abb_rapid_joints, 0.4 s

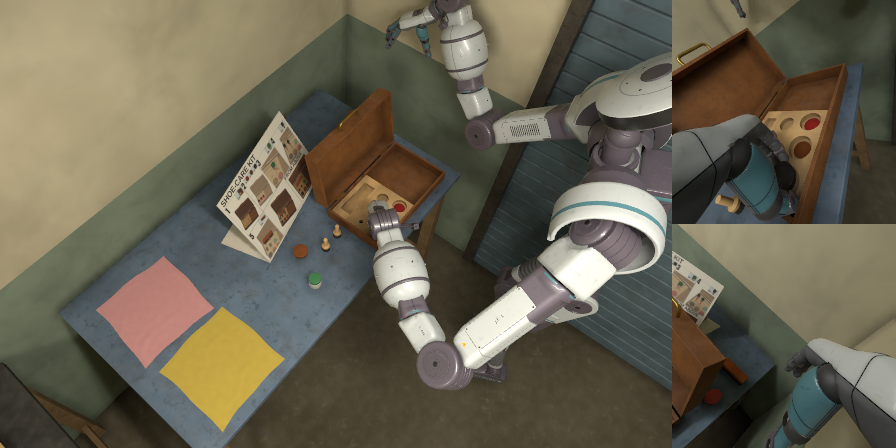R joints 49 13 27 105 11 -112 -23, 677 -484 343, 0 0 -100, 100 0 0, 119, tips 21 -14 152, 30 130 154, 6 130 155. L joints 47 45 -59 110 57 -54 -7, 569 74 55, 1 0 -100, -50 86 0, 46, tips 21 -25 153, 30 -90 154, 6 -92 155. Torso joints 554. Base. Camera 351 987 1608, 20 -48 -85, -93 -38 0
T_ROB_R: MoveAbsJ [49.4,12.6,26.6,104.8,11.1,-112.1,-23.3], vmax, fine, tool0;
T_ROB_R: g_MoveTo 119.0;
T_ROB_R: Set_thumb [21.3,-13.5,151.9];
T_ROB_R: Set_index [30.0,129.5,153.6];
T_ROB_R: Set_middle [5.7,130.2,154.5];
T_ROB_L: MoveAbsJ [46.8,44.8,-59.1,109.9,57.1,-54.3,-6.8], vmax, fine, tool0;
T_ROB_L: g_MoveTo 46.1;
T_ROB_L: Set_thumb [21.4,-24.5,152.8];
T_ROB_L: Set_index [30.1,-90.4,154.4];
T_ROB_L: Set_middle [5.8,-91.7,154.7];
Set_torso [553.8];
Set_base [0.0,0.0,0.0];

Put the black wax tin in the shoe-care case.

T_ROB_R: MoveAbsJ [49.5,12.6,26.6,104.9,11.1,-112.1,-23.3], vmax, fine, tool0;
T_ROB_L: MoveAbsJ [46.7,44.9,-59.0,109.9,57.0,-54.2,-6.8], vmax, fine, tool0;
T_ROB_L: g_MoveTo 58.4;
T_ROB_L: Set_thumb [21.4,-17.9,152.8];
T_ROB_L: Set_index [30.1,-95.3,154.4];
T_ROB_L: Set_middle [5.7,-96.2,154.7];
